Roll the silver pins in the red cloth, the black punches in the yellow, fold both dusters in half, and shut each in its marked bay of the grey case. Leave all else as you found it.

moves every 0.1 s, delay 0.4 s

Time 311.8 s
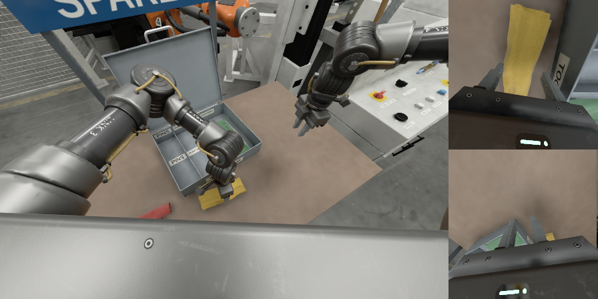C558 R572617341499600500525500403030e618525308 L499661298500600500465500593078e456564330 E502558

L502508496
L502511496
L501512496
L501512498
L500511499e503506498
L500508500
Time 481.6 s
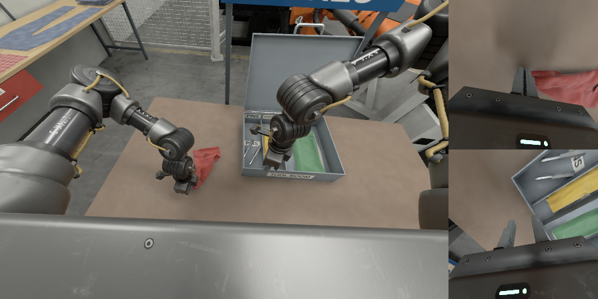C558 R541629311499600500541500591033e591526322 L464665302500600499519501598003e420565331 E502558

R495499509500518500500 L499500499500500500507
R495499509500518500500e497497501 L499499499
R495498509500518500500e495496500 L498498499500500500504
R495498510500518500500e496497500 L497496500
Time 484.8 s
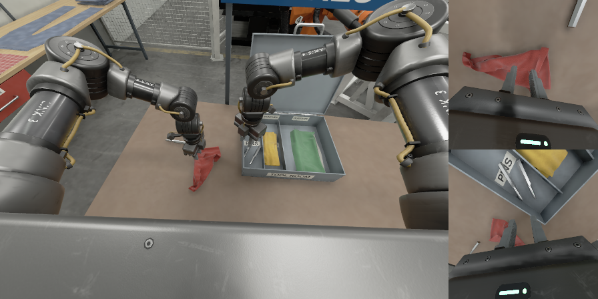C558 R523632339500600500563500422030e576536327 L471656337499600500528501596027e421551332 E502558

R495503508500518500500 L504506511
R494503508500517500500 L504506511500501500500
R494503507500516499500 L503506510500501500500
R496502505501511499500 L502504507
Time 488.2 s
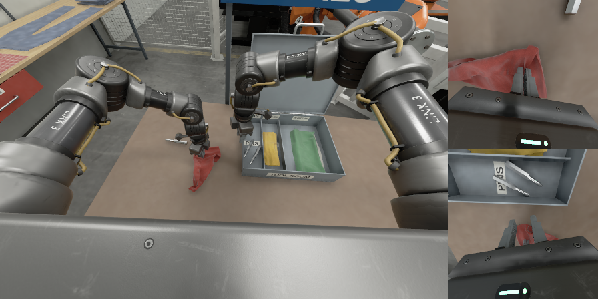C558 R518634345501600500519500402030e570540328 L474667344500600500531500595004e426560332 E502558

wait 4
R494502501 L499494500
R487505503500500501500 L497489500
R482507504 L496486501e497486501
R482507505 L496487500
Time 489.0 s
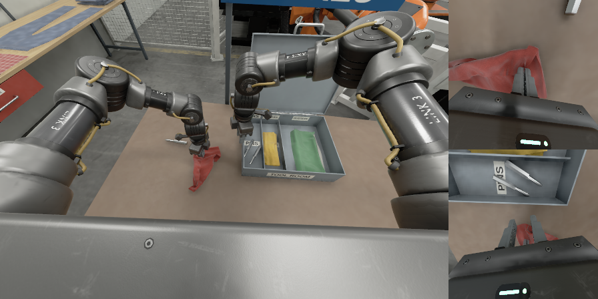C558 R518634345501600500519500402030e570540328 L474667344500600500531500595002e426560332 E502558

R483507505 L495487501501499500500
R483507505 L494488502500498500500
R483507504 L492489503500496500500
R484508504 L491491502500495500500
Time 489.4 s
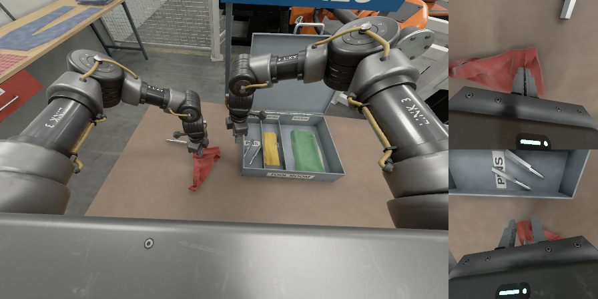C558 R512637347500600500519500402030e564542328 L472662344500600500531500595002e425556333 E502558

R485509504 L490492502500494500500
R485510505 L489491503500494501500
R487512504 L489492503500494501500
R489514503 L489494502500494500500
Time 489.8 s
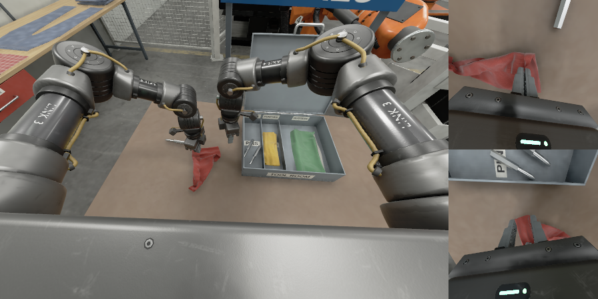C558 R505640349500600500519500402030e556545328 L469658345500600500526500597002e421552332 E502558

R491515504 L488496502500493500500
R490515504 L487497502500494500500
R490516504 L486499502499494500500
R491516503 L486500502499494500500
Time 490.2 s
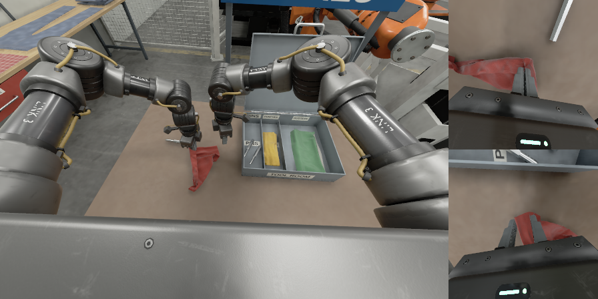C558 R499645350500600500519500402030e549550327 L464654346500600500517500598002e416550331 E502558

R491516503 L487501502500494500500
R491515503 L487501502500494500500
R491516503 L487501502500494500500
R492515503 L487501502500494500500
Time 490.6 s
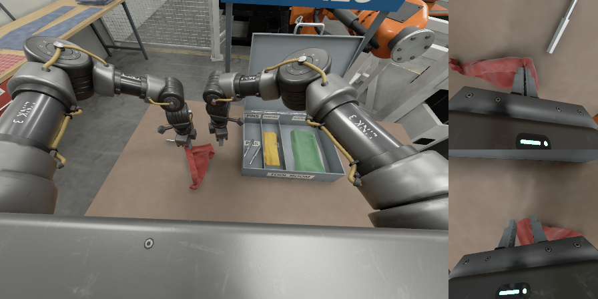C558 R495652352500600500519500402030e544555326 L459654347500600500508500600002e411550330 E502558

R494509502 L492501501
hold
hold
hold
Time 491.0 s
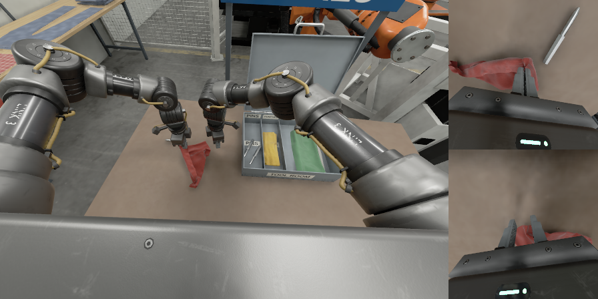C558 R492659353500600499519499402030e537561323 L453654348500600500500500600002e406551329 E502558

hold
R507496495500502500500e512493504 L501486498500501500500e500487500
R514492490500504500500e523489508 L502472496500502500500e499477500
R518489488500505501500 L504465496500502500500
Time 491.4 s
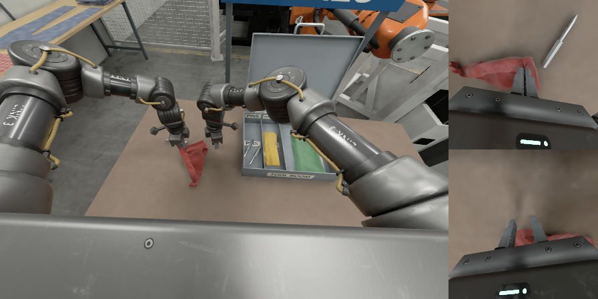C558 R491659354500600500519500402030e536561323 L452654348500600500499500600002e406551329 E502558

R518489487500506501500 L506466495500502500500
R517489487500506500500 L505467495500503501500
R516489488499505500500 L504467496500503500500
R516489488499505500500 L503467496500502500500
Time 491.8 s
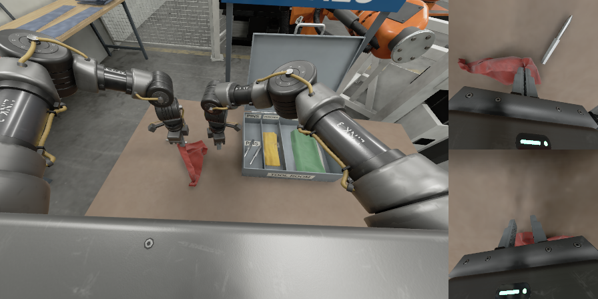C558 R496657350500600500514500401030e544558326 L453646347500600500501500600002e405544328 E502558

R516489488500505500500 L504467496500502500500
R516488486500505500500 L505466496e502474495
R515488487499505500500 L505467496499502500500e502473494
R514487487499504500500 L505467497499503500500e502476494
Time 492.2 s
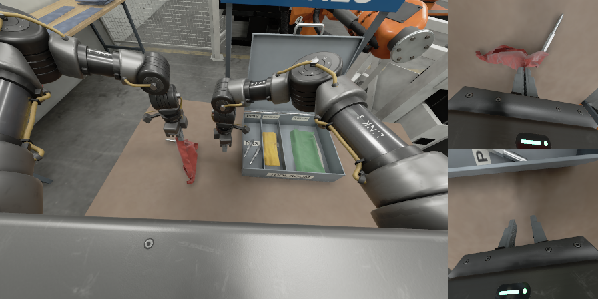C558 R503652345499600500506500400030e555555328 L455632345500600501505499600002e404535326 E502558

R513486487500504500500 L505467497
R512486487500504499500 L505467497500502500500
R512485487499505499500e512486500 L505466496500502500500
R511484487499505500500e511481499 L505467496500502500500e506469489
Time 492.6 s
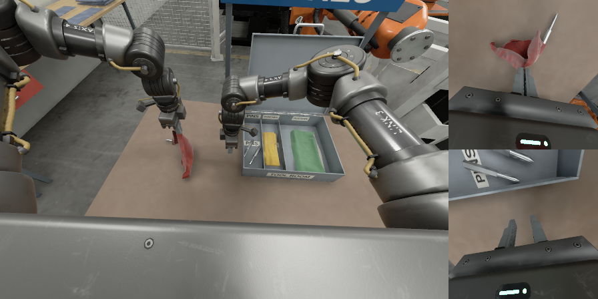C558 R509647340499600500499500400030e563552329 L457617344500600500508500600002e404524324 E502558

R511485487500504500500e510479499 L505467496500502501500e508465487
R512485487500504500500e511481498 L505466496500502500500e506471488
R512484486499504500500 L505467496500502500500
R511484486499504500500 L505467497500502500500
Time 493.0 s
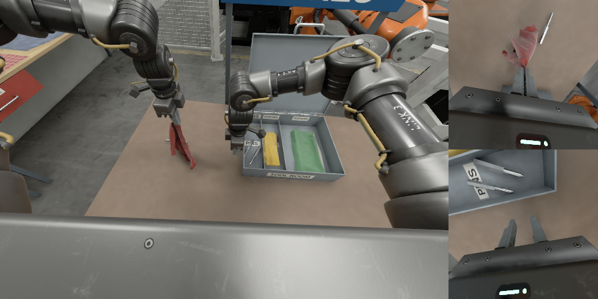C558 R514640334499600500492500400030e569546328 L459603342500600500511500599002e405513320 E502558

R510486488500504500500 L504470497499502500500e506477487
R507491492500503500500 L503480498
L502493499500501500500
L500499500
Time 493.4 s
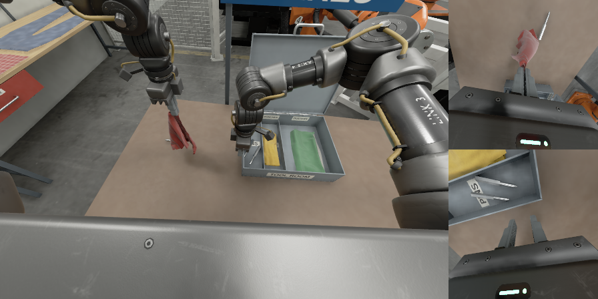C558 R519634329499600500486500401030e574540328 L461589341500600501514499599002e407503316 E502558

hold
hold
hold
hold
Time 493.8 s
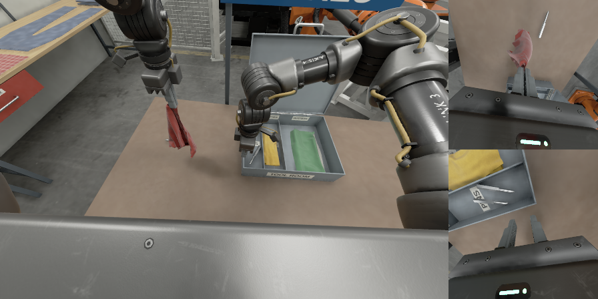C558 R520632327499600500484500401030e576538327 L462584340500600500516500599002e408498313 E502558

hold
hold
hold
hold
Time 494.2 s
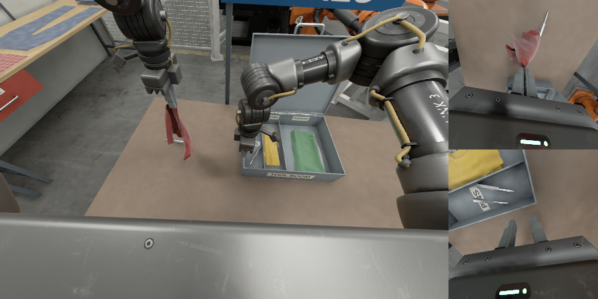C558 R520632327499600500484500401030e576538327 L462584340500600500516500599002e408498313 E502558

hold
hold
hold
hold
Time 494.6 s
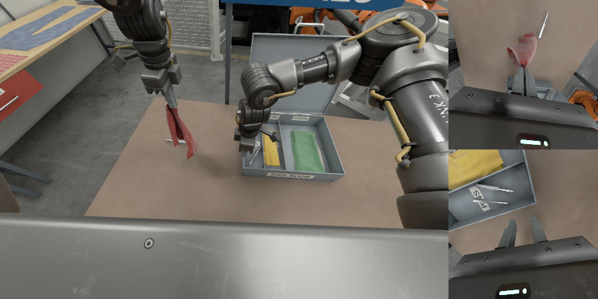C558 R521632327499600500484500401030e577538327 L462584340500600500516500599002e408498313 E502558

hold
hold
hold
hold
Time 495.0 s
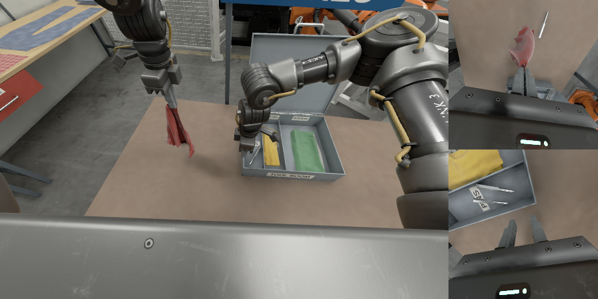C558 R520632327499600500484500401030e576538327 L462584340500600500516500599002e408498313 E502558

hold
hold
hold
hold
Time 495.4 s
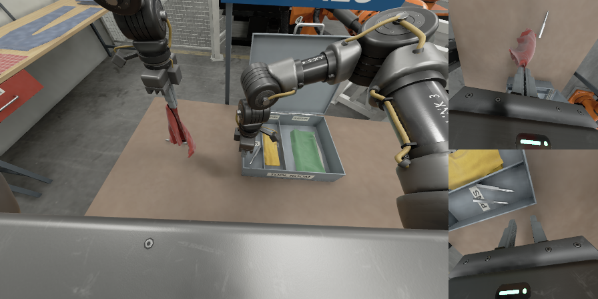C558 R520632327499600500484500401030e576538327 L462584340500600500516500599002e408498313 E502558

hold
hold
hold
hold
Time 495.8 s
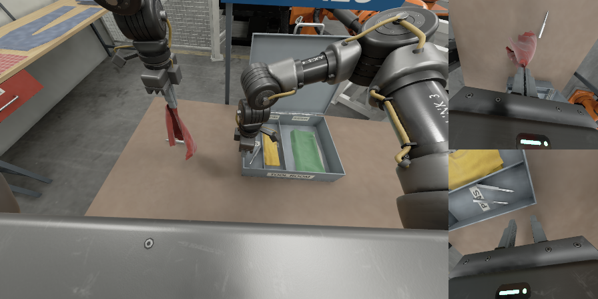C558 R520632327499600500484500401030e576538327 L462584340500600500516500599002e408498313 E502558

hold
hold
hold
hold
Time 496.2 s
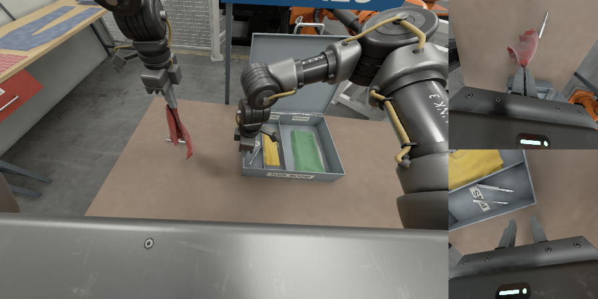C558 R520632327499600500484500401030e576538327 L462584340500600500516500599002e408498313 E502558

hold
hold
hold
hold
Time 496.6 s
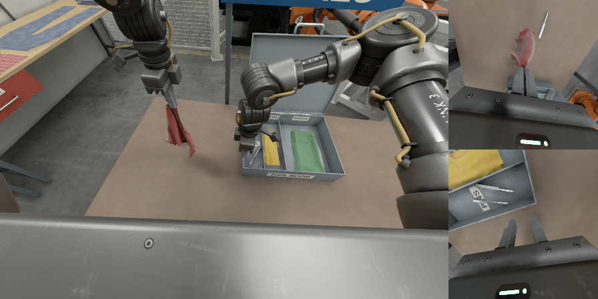C558 R520632327499600500484500401030e576538327 L462584340500600500516500599002e408498313 E502558

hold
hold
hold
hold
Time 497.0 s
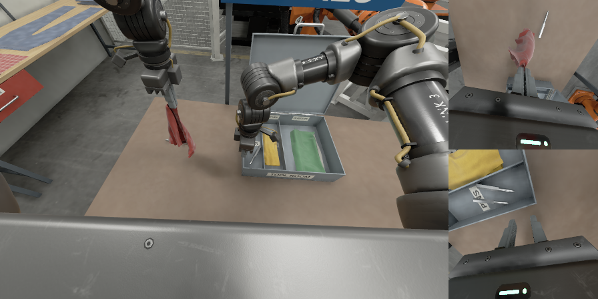C558 R520632327499600500484500401030e576538327 L462584340500600500516500599002e408498313 E502558

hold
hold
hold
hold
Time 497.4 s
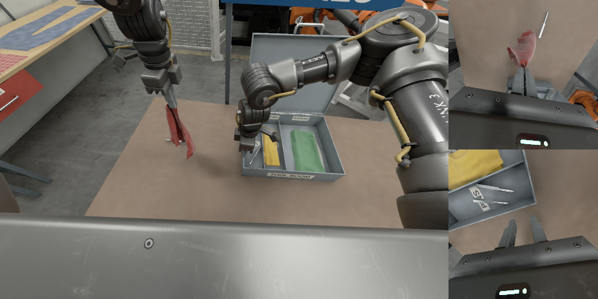C558 R520632327499600500484500401030e576538327 L462584340500600500516500599002e408498313 E502558

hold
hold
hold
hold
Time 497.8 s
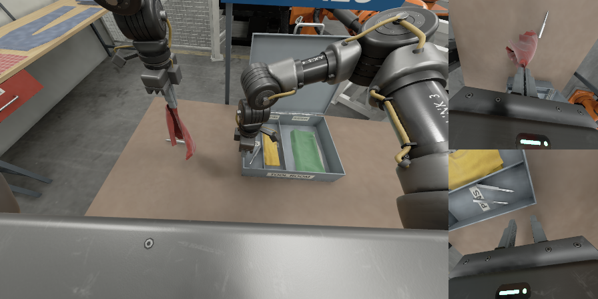C558 R520632327499600500484500401030e576538327 L462584340500600500516500599002e408498313 E502558

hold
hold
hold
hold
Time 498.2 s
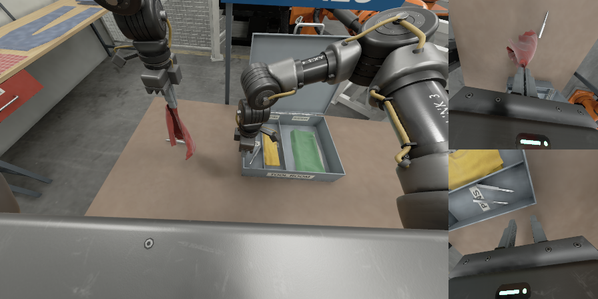C558 R520632327499600500484500401030e576538327 L462584340500600500516500599002e408498313 E502558

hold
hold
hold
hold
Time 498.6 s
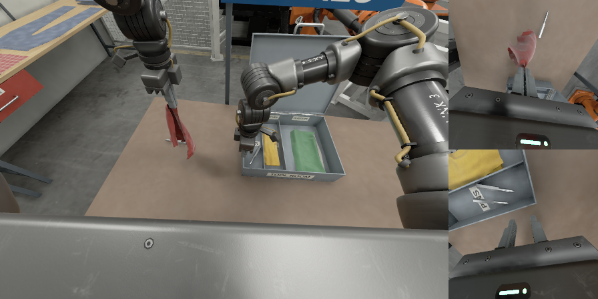C558 R520632327499600500484500401030e576538327 L462584340500600500516500599002e408498313 E502558

R503500496 L509505497
R506500492 L518509494
R508500490 L522511492
R508500490 L523511492
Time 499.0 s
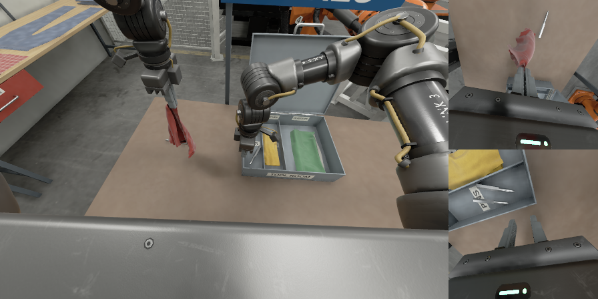C558 R520632327499600500484500401030e576538327 L462584340500600500516500599002e408498313 E502558

R508500490 L522511493
R507499490 L521512493
R507499490 L520513493
R507500490500500499500 L518515492e518506507
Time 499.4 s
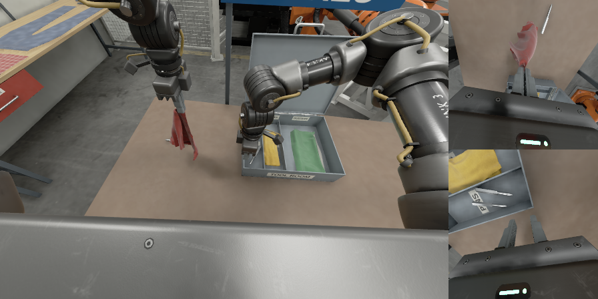C558 R523632323499600500484500401030e579538327 L470588337500600500516500599002e414500316 E502558

R507500490 L514519493
R507500489 L509522494
R506500490 L503524496
R504501490 L499524497
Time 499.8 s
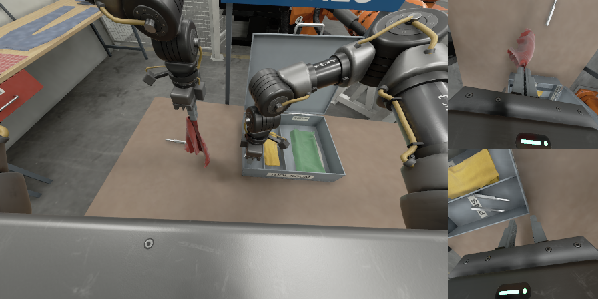C558 R526632319500600500484500401030e581538326 L478594334500600500516500599002e422503320 E502558

R501502490 L495525497
R499502489 L492524498
R497503491 L488522500
R494503492 L485522501
